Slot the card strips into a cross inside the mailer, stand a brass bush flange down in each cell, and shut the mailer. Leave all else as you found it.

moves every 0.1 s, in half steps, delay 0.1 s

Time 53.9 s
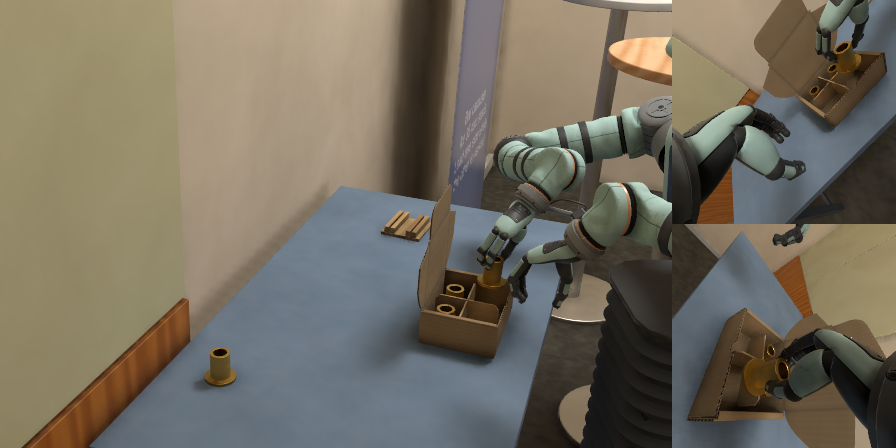C524 R579675602474596509427487433026t513520604i517559605m503558605e602654686 L586662548500600500591500458039t513486604i518435605m503435605e658619484

hold
hold
R501498502498500497500
R498506501498500492500
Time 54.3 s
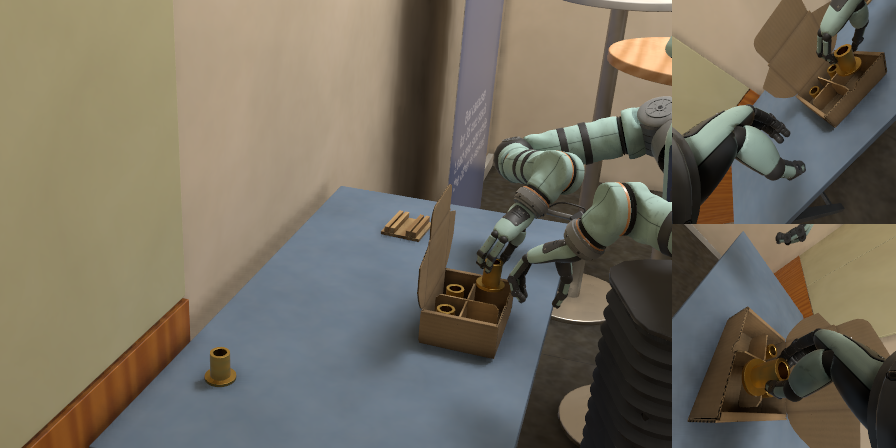C524 R579676602474596509428487432026t513520604i517559605m503558605e603655686 L586662548500600500591500458039t513486604i518435605m503435605e658619484

R499522503500500491500
R501538502499500494500
R501548502
R504548503t500515496i500489497m500495498
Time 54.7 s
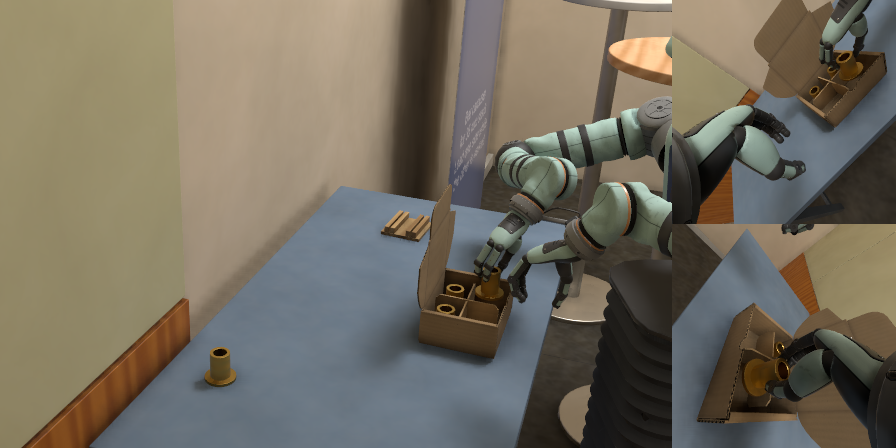C524 R578681602479598508427490433026t513520604i517559605m503558605e604658687 L586662548500600500591500458039t513486604i518435605m503435605e658619484

R504540503
R501530502
R501520502
R504512503
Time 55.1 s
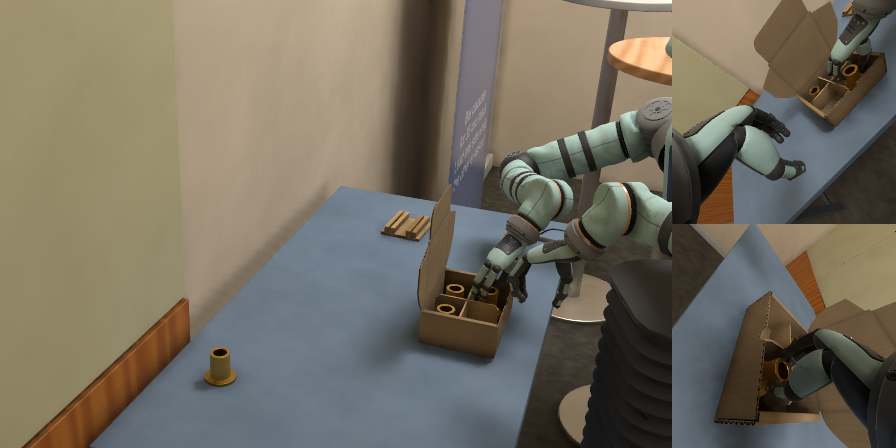C524 R578691602480598508427490433026t512520604i518559605m503557604e607664688 L586662548500600500591500458039t513486604i518435605m503435605e658619484

R504504503
hold
hold
R501500502t501508499i500495499m500498499
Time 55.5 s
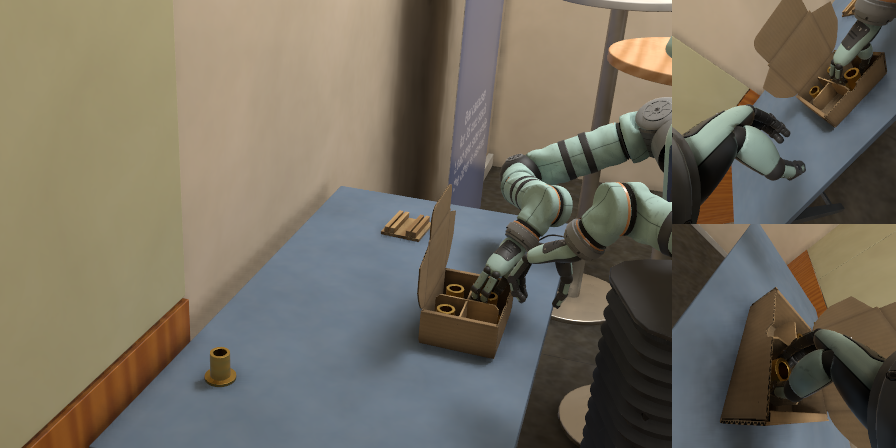C524 R578693602479598508427490433026t512520604i518559605m503557604e607665688 L586662548500600500591500458039t513486604i518435605m503435605e658619484

Rt501500500i500499500m500499500
Rt500499500i500501500m500501500
R501496502t500499500i500502500m500502500
R502482503t500498500i500502500m500503500
R504462503t500498500i500503500m500503500
R503444505499502498500t500496500i500503500m500503500
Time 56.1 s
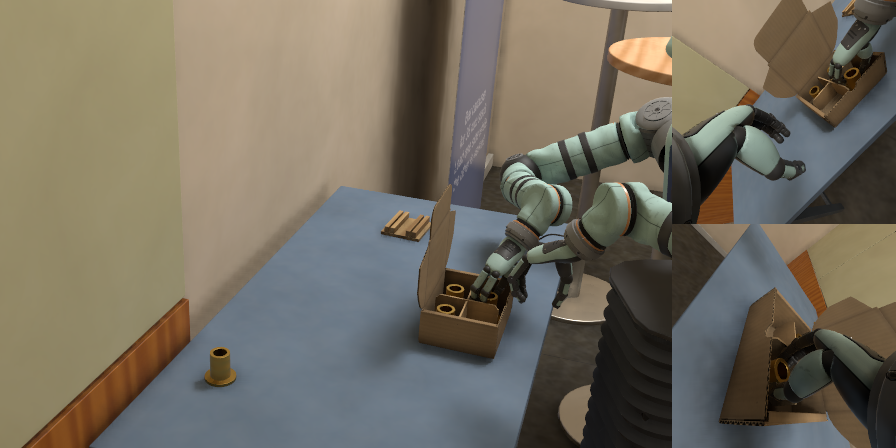C524 R578692602480598508427490433030t512517604i518561605m503560604e607665688 L586662548500600500591500458039t513486604i518435605m503435605e657619484

R503432510498504497500i500503500m500503500
R502430533497506495500t501498500m500503501
R503432558497508495500
R503448579497510495500
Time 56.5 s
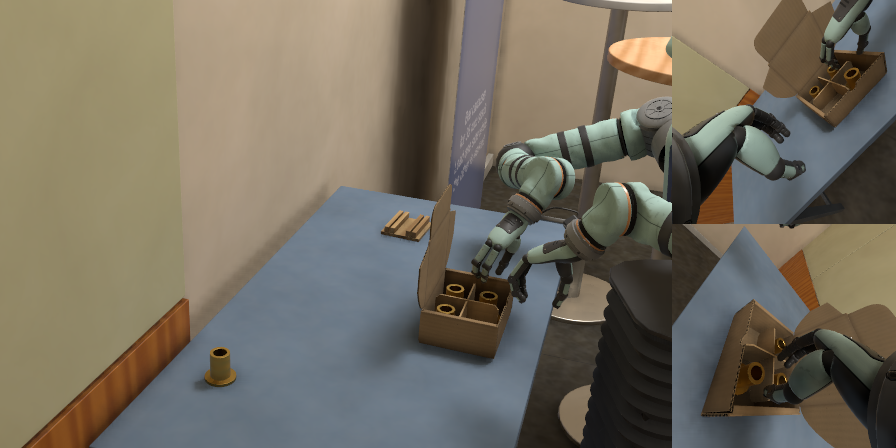C524 R578679605482598507425491435037t512514604i518564605m503563605e604657690 L586662548500600500591500458039t513486604i518435605m503435605e658619484

R505464591498510492500m500501500
R506472597498510492500
R505474600497510495500e538484584
R504474598497510495500e544486583
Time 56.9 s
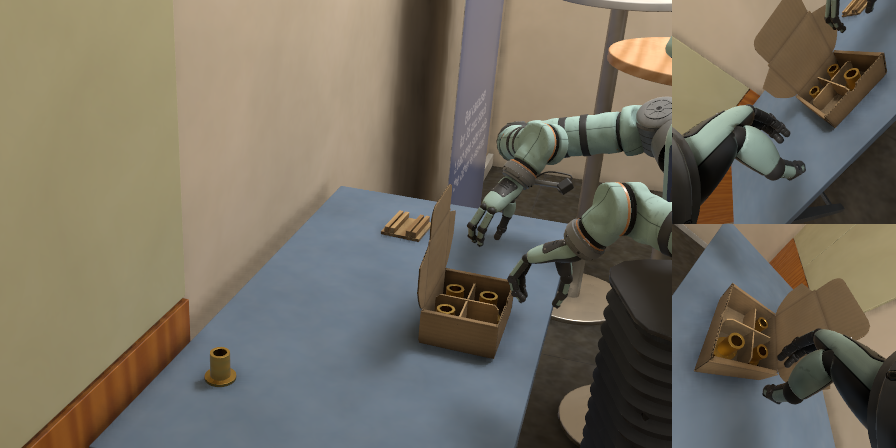C524 R579670624487599505420493441038t512514604i518565605m503565605e608651707 L586662548500600500591500458039t513486604i518435605m503435605e658619484

R506474597498510492500e549480580
R507476599498510492500
R507478599499508494500
R510480600499508494500
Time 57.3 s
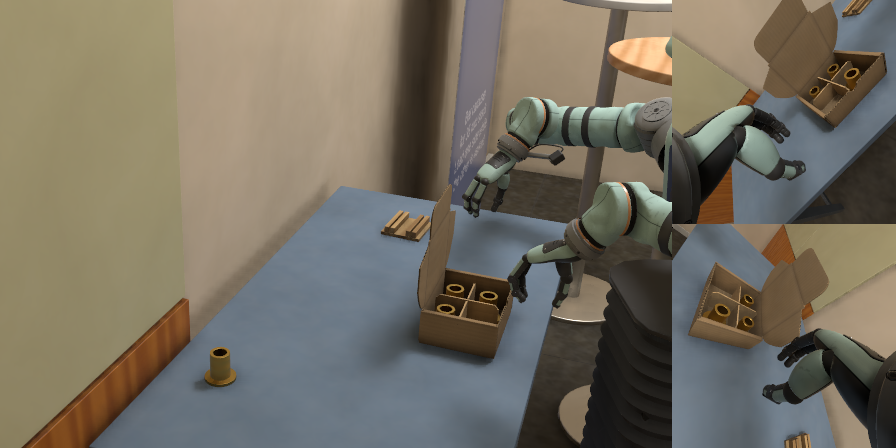C524 R580665645492600503416495447039t512514604i518565605m503565605e619647725 L586662548500600500591500458039t513486604i518435605m503435605e658619484

R512484601496510493500e580478565
R515488597496510493500e583482559
R517492591499508494500
R517496580500508496500
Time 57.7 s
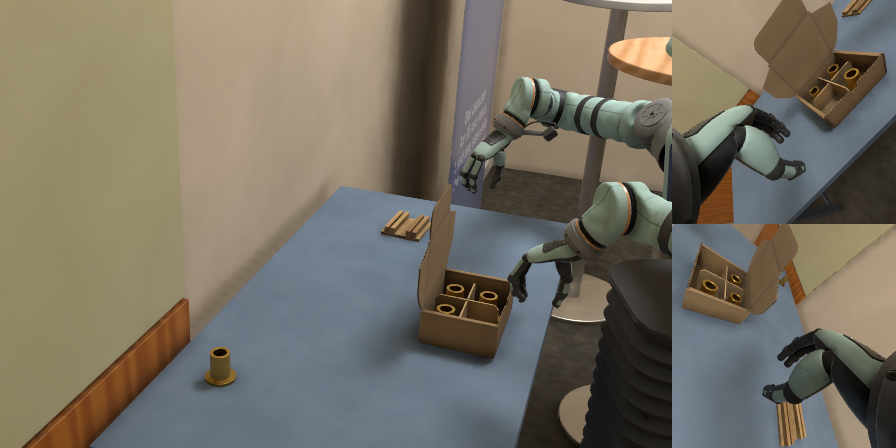C524 R582662666496600501412497452039t512514604i518565605m503565605e636642740 L586662549500600500591500458039t513486604i518435605m503435605e658619484

R516498566498508497500
R514498550
R510498534501504497500
R505498518
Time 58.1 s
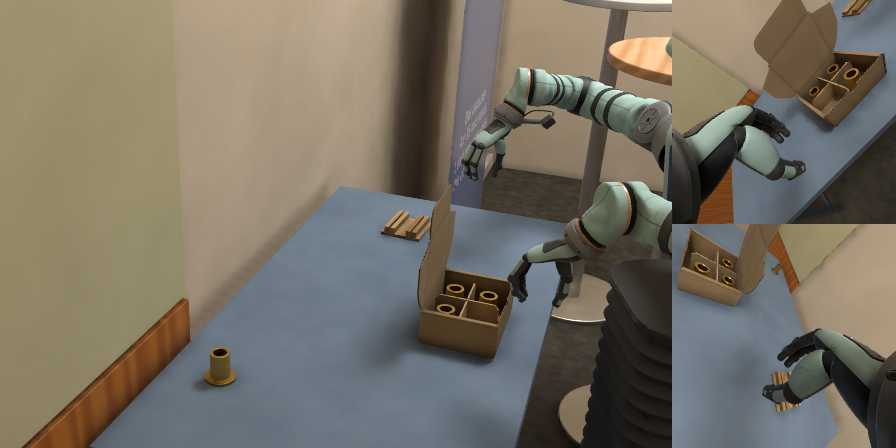C524 R585662681499600500410499456039t512514604i518565605m503565605e652636748 L586662549500600500591500458039t513486604i518435605m503435605e658619484

hold
hold
hold
B500502499
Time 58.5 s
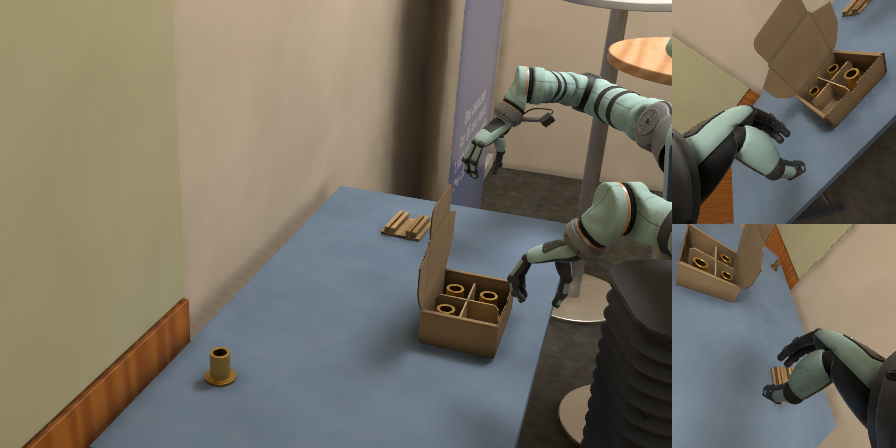C524 R586662683500600500409500458039t512514604i518565605m503565605e654635748 L586662549500600500591500458039t513486604i518435605m503435605e657619484

B500508494
B500516487
L502500492502500499500 B500524481
B500532475
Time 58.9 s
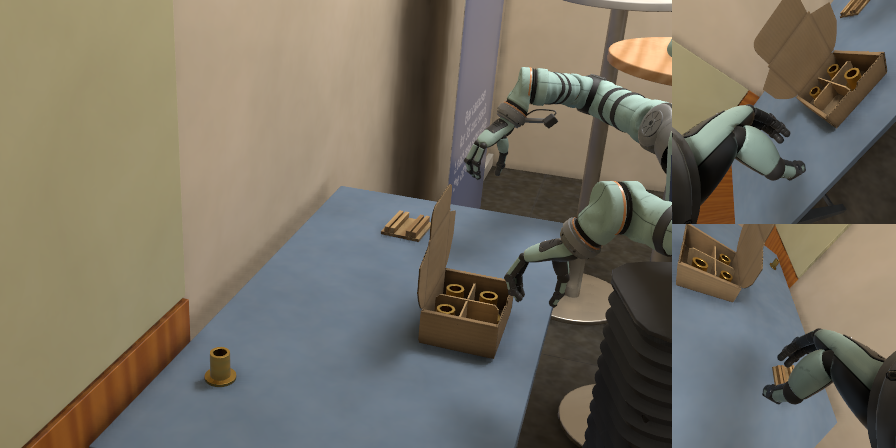C524 R588662682500600500408500460039t512514604i518565605m503565605e656635745 L584662548500600499589500455039t513486604i518435605m503435605e655619481

L502498492 B500540468
B500546463
B501552458
B502557454
